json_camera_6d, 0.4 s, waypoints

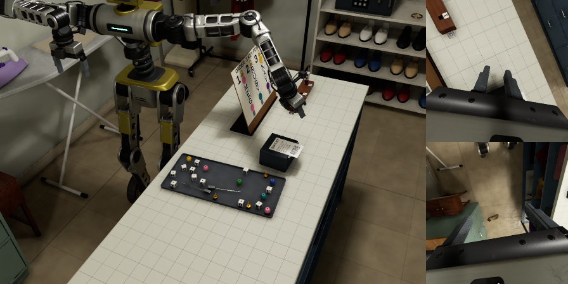R -529 -266 1563, 4 77 64, 93 21 -30, 110. L 336 -117 1608, 45 53 72, 44 56 -70, 30. Base. Camera 1113, -4 -77 -64
{"right": {"position": [-0.529, -0.266, 1.563], "rotation": [0.363, -0.609, 0.705, 0.931, 0.207, -0.301], "gripper": 0.110}, "left": {"position": [0.336, -0.117, 1.608], "rotation": [0.777, -0.630, -0.018, 0.442, 0.564, -0.697], "gripper": 0.030}, "base": [0.000, 0.000, 0.000]}

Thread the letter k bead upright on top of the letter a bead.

{"right": {"position": [-0.528, -0.266, 1.563], "rotation": [0.363, -0.609, 0.705, 0.931, 0.207, -0.301], "gripper": 0.110}, "left": {"position": [0.337, -0.118, 1.610], "rotation": [0.776, -0.630, -0.017, 0.442, 0.564, -0.698], "gripper": 0.030}, "base": [0.000, 0.000, -0.053]}
